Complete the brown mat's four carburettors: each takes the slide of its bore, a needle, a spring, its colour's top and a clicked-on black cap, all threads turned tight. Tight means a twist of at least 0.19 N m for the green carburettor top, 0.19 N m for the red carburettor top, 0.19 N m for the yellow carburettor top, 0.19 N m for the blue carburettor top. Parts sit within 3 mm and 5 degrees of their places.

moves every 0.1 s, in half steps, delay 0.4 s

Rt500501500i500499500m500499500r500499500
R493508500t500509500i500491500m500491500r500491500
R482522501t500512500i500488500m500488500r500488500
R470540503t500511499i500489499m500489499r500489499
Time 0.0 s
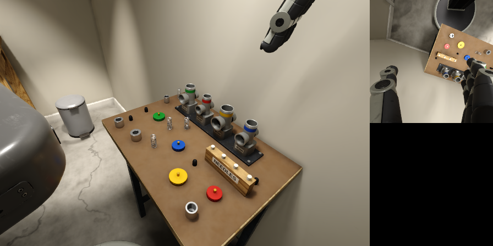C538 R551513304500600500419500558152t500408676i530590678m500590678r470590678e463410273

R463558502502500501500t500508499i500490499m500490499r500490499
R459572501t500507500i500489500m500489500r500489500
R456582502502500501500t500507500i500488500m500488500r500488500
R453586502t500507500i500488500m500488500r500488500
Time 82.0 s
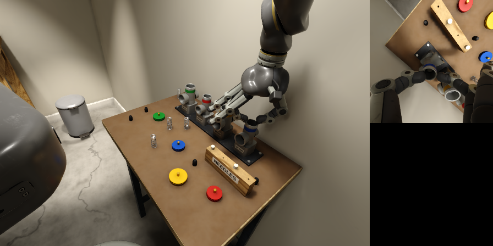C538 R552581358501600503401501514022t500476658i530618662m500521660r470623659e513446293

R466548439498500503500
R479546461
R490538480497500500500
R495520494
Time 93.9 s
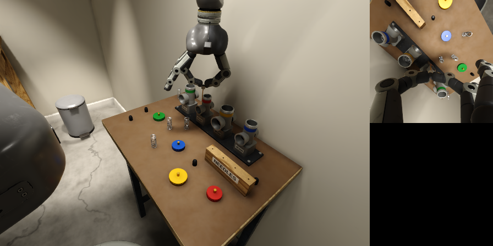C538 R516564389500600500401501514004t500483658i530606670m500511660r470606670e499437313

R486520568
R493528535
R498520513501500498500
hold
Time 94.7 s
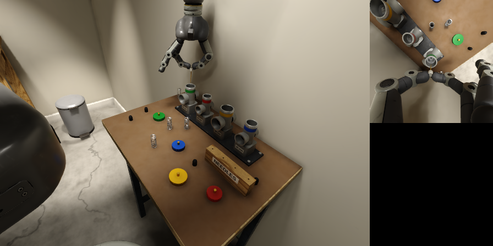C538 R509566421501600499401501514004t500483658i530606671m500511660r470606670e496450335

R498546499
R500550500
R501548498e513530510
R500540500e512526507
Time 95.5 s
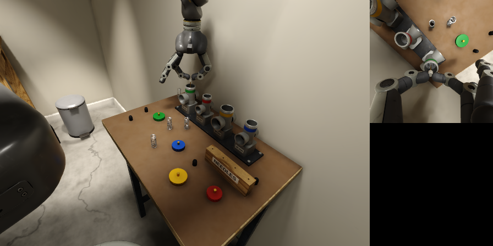C538 R509577420501600498401502514004t500483658i530606671m500511660r470606670e498457338

hold
hold
hold
Rt500502499m500497498
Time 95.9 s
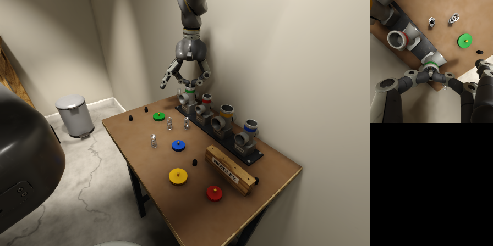C538 R509583421501600498401502514004t500483658i530606671m500511660r470606670e500460339

Rt500501500m500499500
Rt500499500m500501500
Rt500498500m500502500
Rt500496500m500504500
Rt500490500i500508495m500511500r500508495
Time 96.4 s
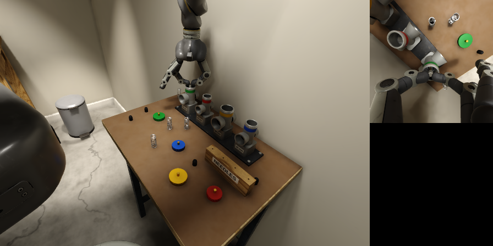C538 R509583421501600498401502514004t500483658i530606671m500511660r470606670e500460339

Ri500513491m500512500r500512492
Ri500514490m500510500r500513491
Ri500511491r500511492
Ri500507494r500508494
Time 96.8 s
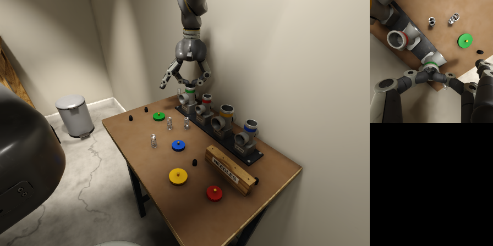C538 R509583420501600498401502514012t500480658i530607670m500515660r470607670e500460339

Rt500499500i500505496
Rr500503498
R500496500
R497484508
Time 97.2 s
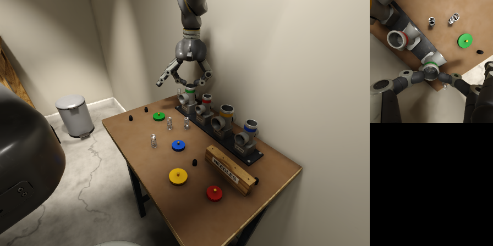C538 R508583420501600498401502514027t500474658i530621660m500524660r470620661e500460339

R493474520
R481494545r500502498
R471526568502498501500
R468550581
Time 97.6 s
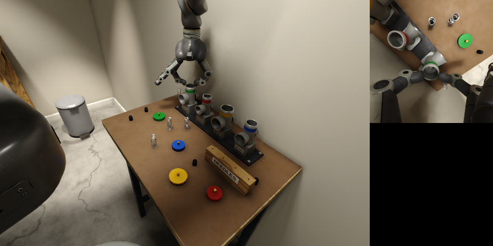C538 R508582421501600498401502514029t500473658i530625657m500525660r470624658e499460339

R470560580502500501500
R470562575
R475558566
R482550547503500500500
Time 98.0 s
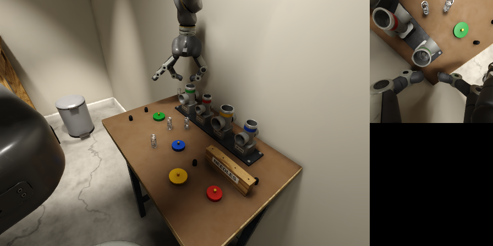C538 R504583432501600499401501513029t500473658i530625657m500525660r470623659e496464345

R489538527
R497520510
hold
hold
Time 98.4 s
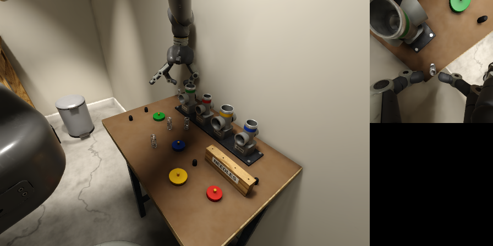C538 R497596447500600499401500513029t500473658i530625657m500525660r470623659e488482359

hold
R502512501
R502524501
R500530500
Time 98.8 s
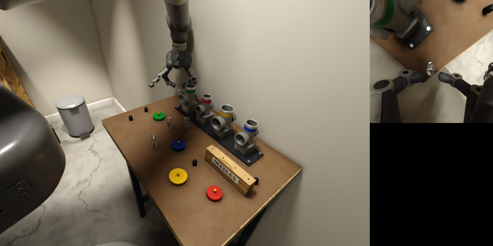C538 R497600450500600500401500513029t500473658i530625657m500525660r470623659e486488361

R500524500
R500514497
hold
hold
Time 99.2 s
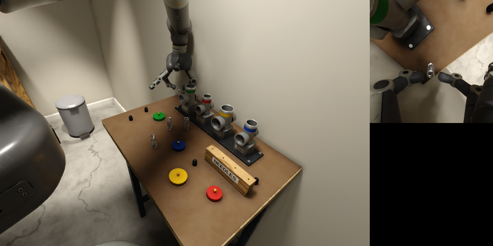C538 R497603450500600500401500513029t500473658i530625657m500525660r470623659e486490362

hold
Rt500504500m500496500r500502498
R499500502t500505500m500495500
R500500503t500505500m500495500
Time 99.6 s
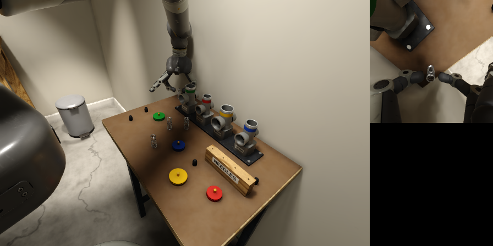C538 R497606449500600500401500513029t500473658i530625657m500525660r470623659e486492362

Rt500504500m500495500
Rt500503500m500495500
Rt500503500m500495500
Rt500499500m500499500
Rt500501498i500499501m500497498r500502498
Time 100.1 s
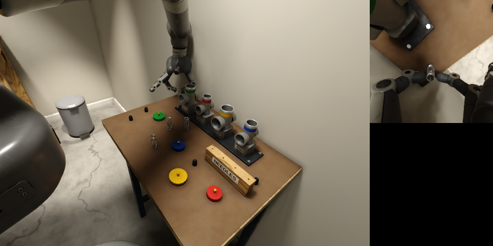C538 R497606450500600500401500513020t500477658i530625657m500520660r470622659e486492362

Rt500503497i500494505m500494496r500498501
Rt500505497i500493506m500492495r500494505
R500496500t500504498i500493506m500493496r500492506
R500472497t500505498i500492506m500492497r500494505
